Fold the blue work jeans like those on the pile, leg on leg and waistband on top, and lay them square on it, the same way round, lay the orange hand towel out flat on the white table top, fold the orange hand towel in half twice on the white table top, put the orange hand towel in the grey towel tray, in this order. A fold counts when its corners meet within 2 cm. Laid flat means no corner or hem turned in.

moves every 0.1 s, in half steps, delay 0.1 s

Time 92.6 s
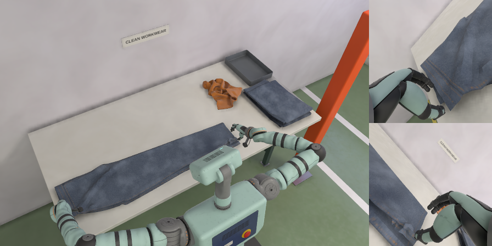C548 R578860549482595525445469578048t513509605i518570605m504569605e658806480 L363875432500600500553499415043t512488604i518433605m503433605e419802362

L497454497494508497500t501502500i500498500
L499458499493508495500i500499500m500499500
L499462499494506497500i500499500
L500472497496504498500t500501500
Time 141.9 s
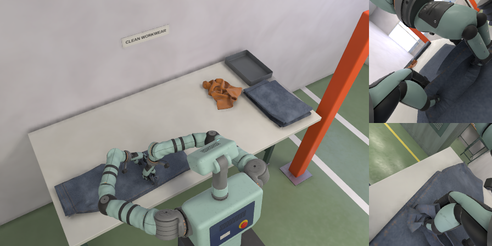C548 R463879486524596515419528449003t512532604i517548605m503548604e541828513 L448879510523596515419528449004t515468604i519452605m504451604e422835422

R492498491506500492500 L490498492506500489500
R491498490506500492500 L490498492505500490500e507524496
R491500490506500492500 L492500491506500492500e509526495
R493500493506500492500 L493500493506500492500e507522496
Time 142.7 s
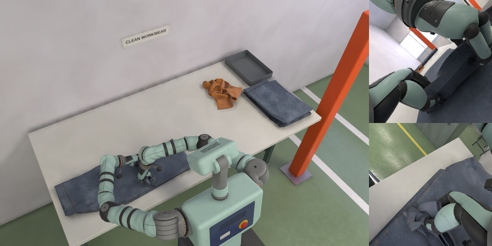C548 R459880483536591522423542452003t512532604i517548605m503548604e531824504 L444880507535591522423542451004t515468603i519452605m504451604e424843418

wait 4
R503498500 L503496500
hold
hold
Rt502515494i500489496m500496499 Lt500486494m500505498
Rt502512496i500491497m500497499 Lt500488496i499509497m500504499
Rt502511496i500492497m500498499 Lt499489496i499508497
Rt502508497i500495498m500499499 Lt499493498i499506498m500502499
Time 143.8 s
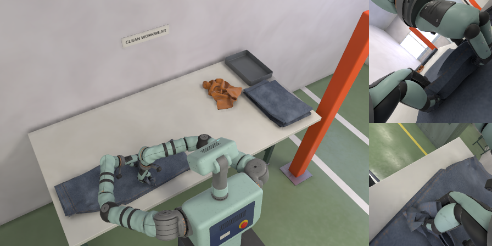C548 R459880483536591523423542452004t512531604i518548605m503548604e531824504 L444880507535591522423542451004t515468604i518452605m504451605e424844418

Rt501502499i500500499m500501500 Lt498499500i499501499m499500500
Rt500497500i500503500m500502501 Lt498504501i499498500m500498500
Rt500495501i500504501m500503501 Lt498505500i500496500m500498500
R503496497t501494501i500505501m500505501 Lt498506500i500494500m500496500
Rt501495500i500504500m500505500 L503494497t498505500i500496500m500496500
R503496500t501498500i500502500 Lt499504500i500498500m500498500
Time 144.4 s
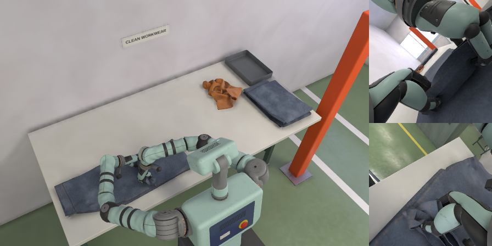C548 R459880483536591523423542452013t512527605i518552606m503552605e531824504 L444880507535591522423542451013t513474604i518448605m504448605e424844418

R503496500t500499500i500501500 L503496500t500503500i500498500m500498500
Rt500498500i500502500m500501500 L503496500i500498500m500498500
hold
hold
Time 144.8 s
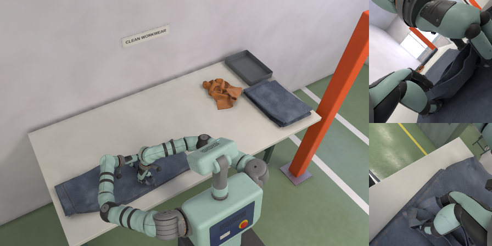C548 R459880483536591523423542452019t513523605i518555606m503556605e531824503 L444879507535591522423542451021t512478605i518445605m503445605e424844418

Rt500498500i500502500m500502500 Lt500502500i500497500m500497500
R501496499t500497500i500503500m500503500
L501496499
hold
R504496499t500498500i500502500m500502500 Lt500502500i500498500m500498500
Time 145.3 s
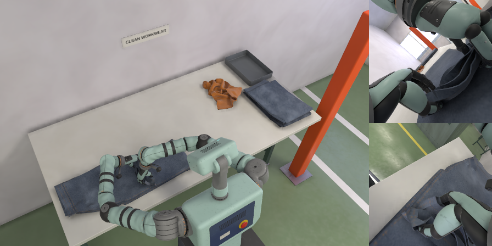C548 R458880483536591523423542452025t513521604i518558605m503558605e530824503 L443879507535591522423542451025t512480604i518442605m503442605e424844418

Rt500497500i500503500m500503500 Lt500503500i500497500m500497500
R503496500
hold
Rt500498500i500502500m500502500 L503496497t500502500i500498500m500498500
R503496497t500497500i500503500m500503500 Lt500503500i500497500m500497500
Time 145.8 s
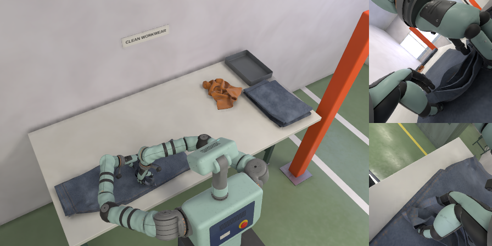C548 R458879483536591523423542452031t512518604i518561605m503561605e530824503 L443879507535591522423542451031t512482604i518439605m503439605e424844418

hold
hold
R503496500
hold
hold
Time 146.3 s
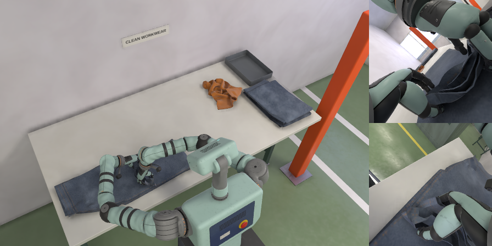C548 R458879483536591523423542452037t512515604i518564606m503564605e530824503 L443879507535591522423542451037t512485604i518436605m503436605e424844417

hold
R501496499497500503500 L500494497500500503500
R499496496495500507500t500499500 L497494497497500506500t501501500
R495494494494500511500 L495494494492500510500
R492494491492500515500t500498500i500501500m500501500 L492496491489500515500t500502500i500499500m500499500
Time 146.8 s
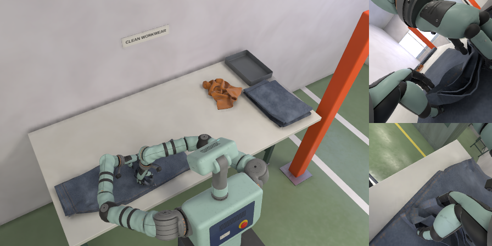C548 R457879482532592520422538451037t512515604i518564606m503564605e531824504 L442879507533592521422539451037t512485604i518436605m503436605e423843417

R488496490489500518500 L488496490488500519500t500501500
R484496488486500521500i500501500 L482494486488500522500t500501500i500498500m500499500
R481496485485500522500 L480494483488500522500i500499500m500499500
R478496485488500522500 L478494482486500521500
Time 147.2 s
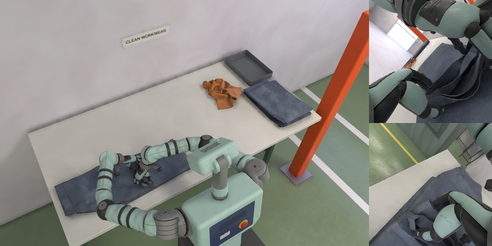C548 R453879480519597512418522448039t512513604i518565605m503565605e533828506 L438879504519598512418522448039t513487604i518435605m503435605e422838417

R471496480488500522500 L474496480486500521500
R469496477488500519500i500501500m500501500 L470496479488502519500t500501500
R475496482491500517500 L473494482491502517500
R484494485492500512500t501499500 L477492483492500512500i500499500m500499500
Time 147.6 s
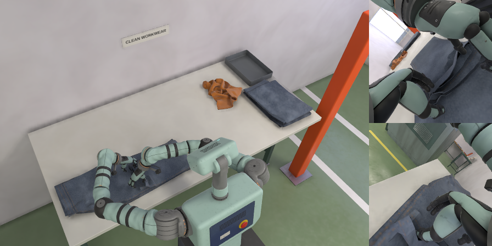C548 R446879475504600502416505447040t512513604i518566605m503566605e534833504 L431879499504600503415505447040t513487604i518434605m503434605e420833416

R491484490 L485482487t500501500
R496474493i500501500m500501500 L489472488t500501500m500499500
R497462494t500499500 L491460490i500499500
R499454496 L492454494t500501500m500499500
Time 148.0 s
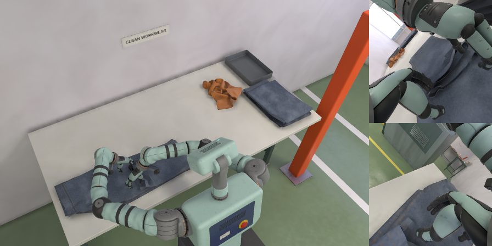C548 R443875473501600500415501447041t513512604i518567605m503567605e533833503 L427875496500600500415500447042t512488604i518434605m503433605e418829415

R500452497 L496452496
R501454499t500499500 L499454496
R501462499 L500462497
R503472500 L501472499
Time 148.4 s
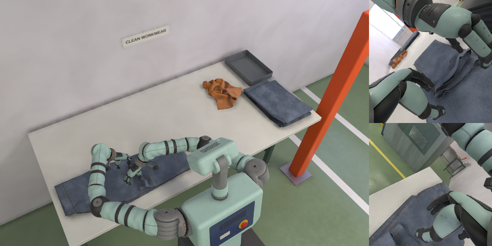C548 R442865473501600500415500447043t513512604i518567605m503567605e532828504 L425865496500600500415500447043t512488604i518433605m503433605e417825414

R503482500 L503484500
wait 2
L503496497
R504498499t500498500i500502500m500502500 L504496499t500502500i500498500m500498500
R510498499498500504500 L508496503498500504500
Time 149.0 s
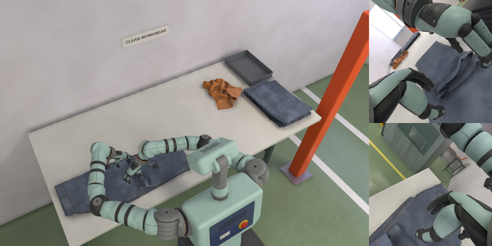C548 R442863473501600500415500447043t513511604i518567605m503567605e531826504 L425863496500600500415500447043t512488604i518433605m503433605e417823414

R515498502495500507500t500498500i500503500m500502500 L514498509495500507500t500502500i500498500m500498500
R521498505495500510500t500496500i500504500m500504500 L520498517495500510500t500504500i500496500m500497500
R528500507492500512500t500498500i500502500m500502500 L524500521494500514500t500503500i500498500m500498500
R532504506489500515500t500493500i500506500m500507500 L527504524491500517500t500507500i500493500m500494500
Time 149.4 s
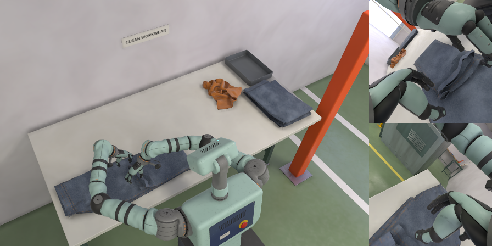C548 R444863473496600498416495447048t513509604i518570606m503570605e535828507 L427863498496600497415495447048t512491605i518430605m503430605e418822417

R532508506489500518500t500498500i500502500m500502500 L529506525489500518500t500502500i500498500m500498500
R531510507488500519500t500493500i500507500m500507500 L529508523489500518500t500507500i500493500m500493500
R529514508488500516500t500498500i500502500m501502500 L526510520489500518500t501502500i500498500m500497500
R524516508491500514500t500492500i500507500m501507500 L525512515491500517500t501508500i500493500m500492500
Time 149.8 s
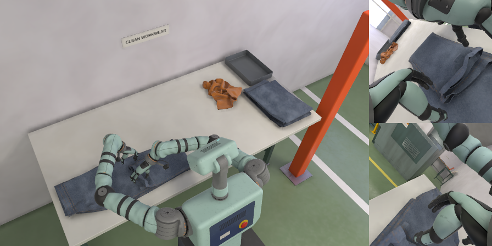C548 R450865475482598489417479448058t512504605i518575606m503575605e546838513 L432865503483598489417480448058t512496605i518425605m503426605e421820425

R521518508492500512500t500497500i500503500m500503500 L522514512492500512500t500503500i500498500m500497500
R520522507t500494500i500506500m500506500 L519520509t500506500i500494500m500494500
R517528506t500497500i500503500m500503500 L517528506500500503500t500503500i500497500m500497500
R514532506t500496500i500503500m500504500 L513532505t500504500i500496500m500496500
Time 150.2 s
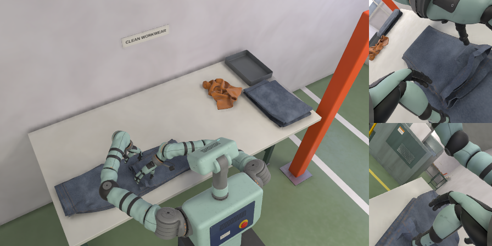C548 R455870477474595484419470450070t512498605i518581606m503580605e554846515 L436869506474595483419469449070t513502605i518420606m503419605e425821431

R510530505 L511530503t500502500
R503524500 L504524499
R497518494 L496516496
R493512493 L493510493
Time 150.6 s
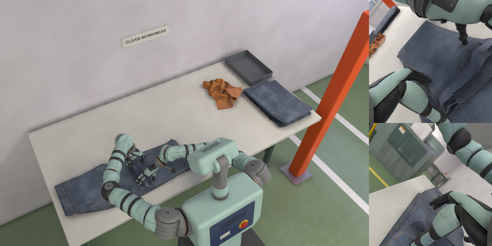C548 R456877478474595484419470449077t512494605i518584606m504584605e556850514 L438877507474595484420469449078t513506605i518416605m503416605e426825432

R493506493 L492506491
R497502494
R500498497 L500498497
Rt501501500 L501498499
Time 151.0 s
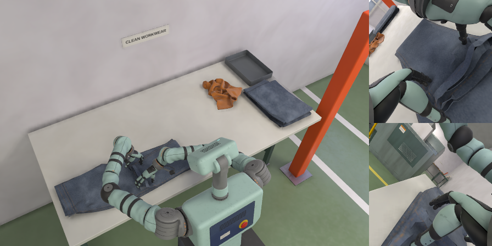C548 R455879477475595484419470449078t512493604i518584606m504584605e555851512 L436879506474595484419469449078t513506605i518415605m503415605e425826431

Rt501502500 Li499501500m501501500
hold
hold
R500498497
L500498497
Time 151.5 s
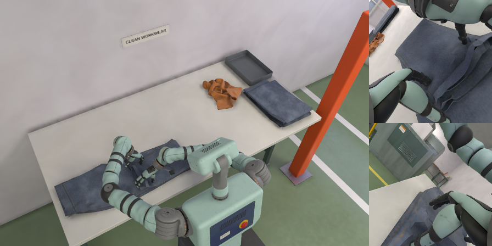C548 R455879477475595484419470449077t513494604i518584606m504584605e554851512 L436879506474595484419469449078t513506605i517416605m504416605e425826431

R500496497
Rt500502501
Lm499501500
hold
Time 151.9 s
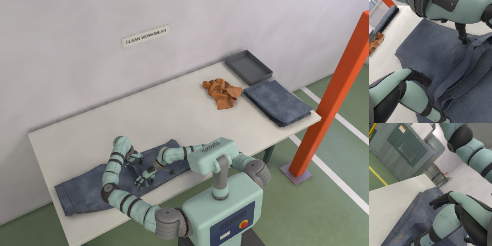C548 R454879477475595484419470449077t513494604i518584606m504584605e554851512 L436879506474595484419469449078t513506605i517416605m504416605e425826431

hold
R499498496 L499496496i501500500
R495498494 L493498493
R490498492 L490498492m500499500
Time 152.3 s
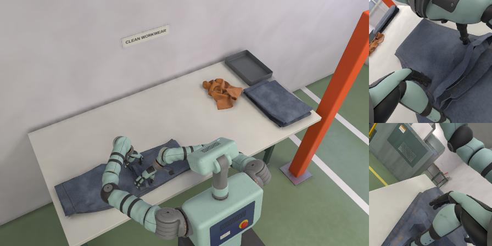C548 R454879476475595484419470449077t513495605i518584606m504584605e554851512 L436879506474595484419469449077t513506605i518416605m503416605e425826431

R489498491 L488498490
R486498488 L486498488
R485496487 L485498487i500501500
R484498488500500503500 L484498488m501500500
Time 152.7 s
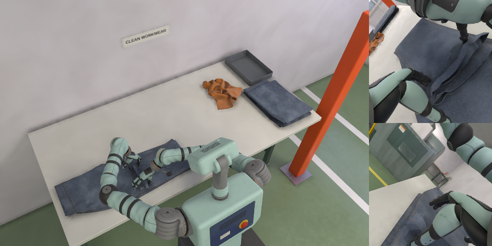C548 R451879474475595484419470449077t513494605i518584606m504584605e551851510 L432879504474595484419469449078t513506605i518415605m503415605e424826429

R484498488t500501500 L484496488
R485498489 L485496487m501501500
R485498487 L486498488m500501500
R485498487500500500500t500502500 L485498489i499502501
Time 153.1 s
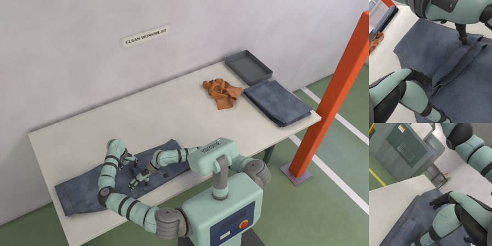C548 R447879472474595484419469449078t513494604i518584606m504584605e547850508 L428879501474595484419469449078t513506605i518415605m504415605e422826426

R486498488 L485498489
R488498490t500503501 L486498488
R490498492 L491498490
R493498495t500504501 L495498494
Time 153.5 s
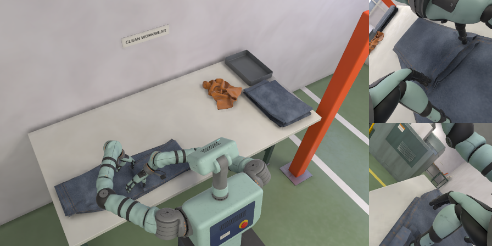C548 R443879470475595484419470449078t513493604i518584606m504584605e544849505 L425879499474595484419469449078t513506605i517416606m504416605e421826424

R496496496 L497498497
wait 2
Li501502500
hold
L500498497
R501500499
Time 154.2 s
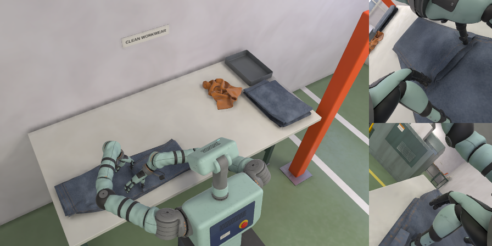C548 R442879469474595484419470449076t513495605i518584606m504584605e542849504 L424879498474595484419469449077t513506605i518416605m504416605e421826424

R501502499 L501500499i500501500
L501500499
R500502497 L500500497i500501500
L500502497
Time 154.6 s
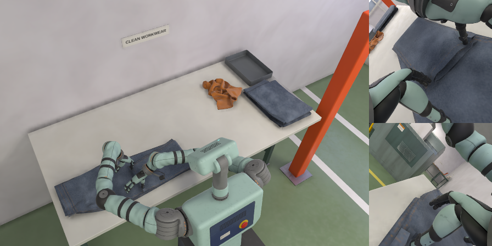C548 R442880469474595484419470449077t513495604i518584606m504584605e542849504 L424879498474595484419469449077t513506605i518416605m504416605e421826424

hold
hold
R500494497i500499500m500499500 L499492499t500499500m500501500
R499484496t500505501i499498500 L496482496t500496501i500505501m500502500
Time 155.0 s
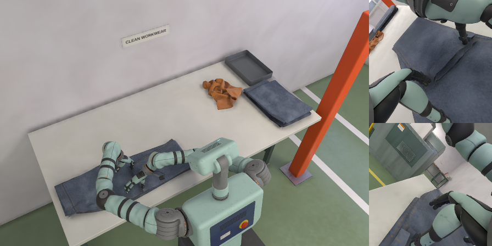C548 R442880469475595484419470449077t513494604i518584606m504584605e542849504 L424880498474595484419470449078t513506605i518416605m504416605e421826423

R499472496t500503500i500499500m500498500 L495472494t500499500i500504501
R499462496t500502500m500499500 L495464494t500499500
R500458497501500499500t500507501i500496501m500497500 L493460493500500497500t500493501i500505501m500503500
R501458499505500493500t500503500i500497500m500496500 L490458492503500494500t500497499i500503499m500505500
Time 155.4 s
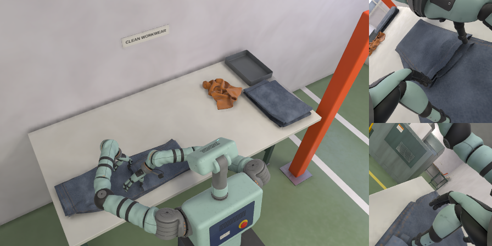C548 R441874468475595484419470449072t513498605i518582606m504583605e541847505 L422874497474595484419470449072t513503605i518420606m504418605e420824422

R500458506509500486500t500503500m500495500 L486458494508500490500t500498499i500502499m500505500
R499462511511500482500i500499499m500495500 L482462498509500486500t500500499i500502499m500505500
R499470514509500483500t500502499i500498499m500496500 L482470501508500488500t500499500i500501500m500501500
R499474514509500486500i500497500m500497500 L483476502506500489500t500494500i500505500m500502500
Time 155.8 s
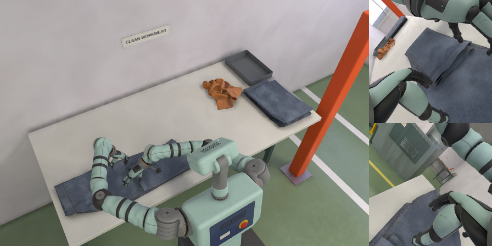C548 R441866470485598490417482448063t513502605i518579606m504577605e536837506 L418866496482598489417479448064t513500604i518424605m504423605e419821420

R501480513508500490500t500501500i500499500m500499500 L489482502506500492500t500498500i500501500m500502500
R504486510505500493500t500506500i500495500m500497499 L493488501503500494500t500497500i500503500
R504490504503500494500t500501500i500498500m500499500 L497492500t500499500i500499500
R503494500 Lt500499500
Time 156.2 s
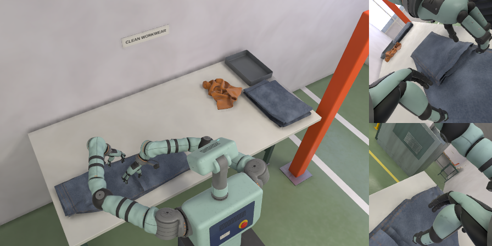C548 R440863473493600495416491447056t513505605i518575605m504574605e533830505 L415863497489599492416486447058t513496605i518427605m504425605e419820421

L503496497
hold
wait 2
R506498500 Lt500501500
L506496500
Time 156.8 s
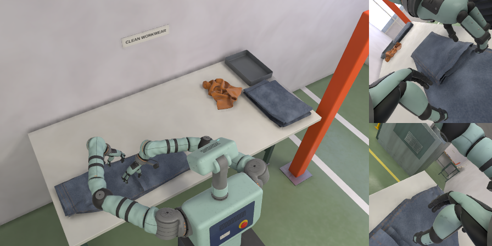C548 R440863473493600495416492447057t513505604i518575606m504574605e533830505 L415863497488599492416486447058t513496605i518426605m504425605e419820421

hold
hold
hold
R507496496
R515498492
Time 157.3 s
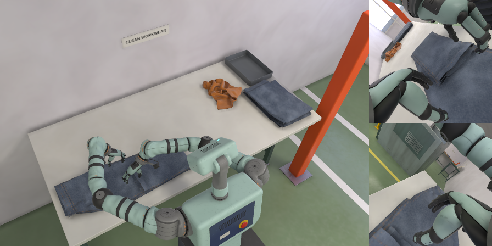C548 R441863473493600495416492447057t513505604i518575606m504574605e533830505 L415863497488599492416486447058t513496605i518426605m504425605e419820421

R519500488500500503500
R522500485
R526502481499500501500e515504513
R529504479
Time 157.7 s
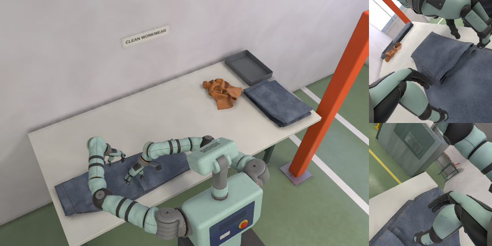C548 R444863471492600496416491447057t513505604i518575606m504574605e536831507 L415863497488599492416486447058t513496605i518426605m504425605e419820421

R528506483499500501500
R525510483497500503500
R523510484
R523510484499498501500
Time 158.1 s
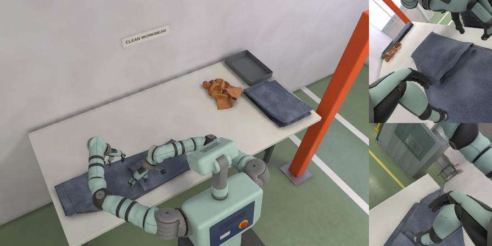C548 R449866467490599494416489447057t513505604i518575606m504574605e540833510 L415863497488599492416486447058t513496605i518426605m504425605e419820421

R519512485499498501500
R516514488499500501500
R515514492
R512514492499500501500
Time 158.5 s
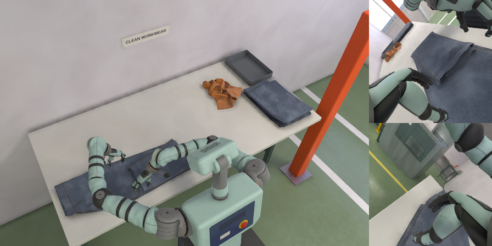C548 R453869464489599493416487447057t513505604i518575606m504574605e542836511 L415863497488599492416486447058t513496605i518426605m504425605e419820421

R510520493
R509524495
R509526495
R507528496
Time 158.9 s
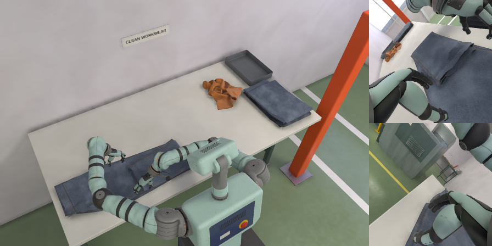C548 R455874463489599493416486447057t513505604i518575606m504574605e544840511 L415863497488599492416486447058t513496605i518426605m504425605e419820421

R504522499
R500512503
R491504511
R484500518
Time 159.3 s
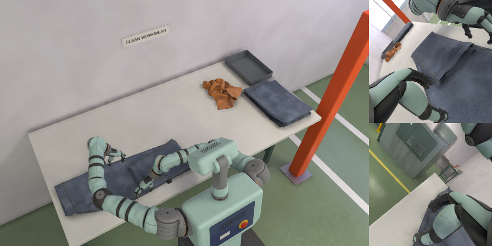C548 R455879463489599492416486447057t513505604i518575606m504574605e545843510 L415863497488599492416486447058t513496605i518426605m504425605e419820421

R484498515
R485498511
R490496507
R494496505
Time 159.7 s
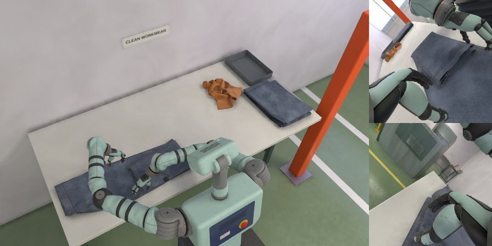C548 R451880466489599492416487447057t513505604i518575606m504574605e543843509 L415863497488599492416486447058t513496605i518426605m504425605e419820421

hold
R501496499
hold
hold
L506498500501494499500i500501500
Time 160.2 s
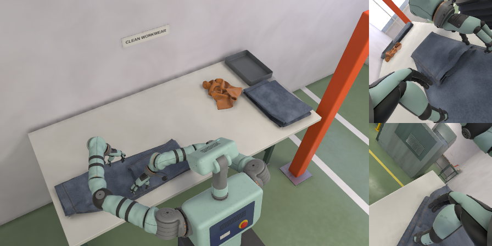C548 R450880467489599492416486447057t513505604i518575606m504574605e542842508 L415863497488599492416486447058t513496605i518426605m504425605e419820421

R504492499 L510498502501488499500t500498500i500502500m500502500
R504490499 L515500502503484500500t500496500i500503500
R504488499 L521500505503478500500t500498500e495498488
R504484499501500499500 L522502507503472497500t500498500i500503500e495498488
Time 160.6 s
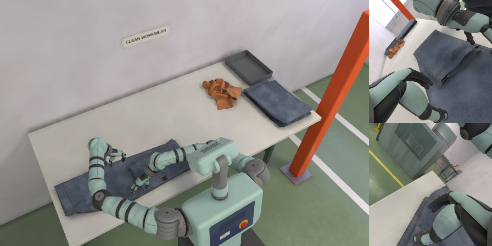C548 R450879467489599493416486447057t513505604i518575606m504574605e542842509 L417863498489599493421487441055t513495605i517427605m504427605e419821419

R506484500 L525504507503470497500t500493500i500506500m500503500
R508484500501500499500 L525504507504468496500t499500500i500501500m499500500
R510484502 L524504505504466496500t500495500i500504500m500503500
R508482503501500499500 L524504508503468497500t500499500i500501500m500502500
